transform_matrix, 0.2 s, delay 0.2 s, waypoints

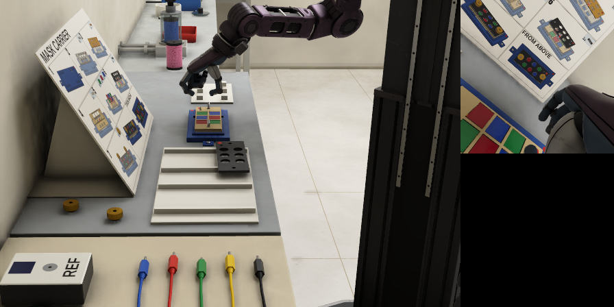R 245 -406 66, 0 0 -100, 69 -73 0, 21, tips 13 16 90, 14 62 91, 5 37 62, -8 34 55, -18 33 50. Base. Camera 1250 627 522, -67 -63 -38, -69 73 1
matrix: 0.725 0.689 0.003 0.245 0.689 -0.725 0.004 -0.406 0.005 -0.001 -1.000 0.066; gripper: 0.021; thumb: 0.013 0.016 0.090; index: 0.014 0.062 0.091; middle: 0.005 0.037 0.062; ring: -0.008 0.034 0.055; little: -0.018 0.033 0.050
base: 0.000 0.000 0.000

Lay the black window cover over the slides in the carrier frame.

matrix: 0.725 0.689 0.003 0.244 0.689 -0.725 0.004 -0.407 0.005 -0.001 -1.000 0.065; middle: 0.005 0.037 0.061; little: -0.018 0.033 0.049
base: 0.025 0.024 0.000
